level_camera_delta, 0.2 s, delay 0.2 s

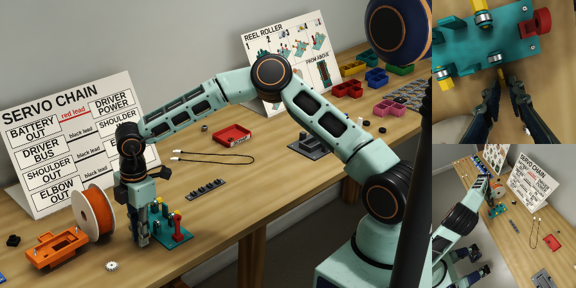R -188 972 1170, 2 100 -1, 66 -2 -75, 17. Camera 995, 0 51 86, 100 0 0

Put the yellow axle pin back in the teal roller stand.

R503475502500500500492
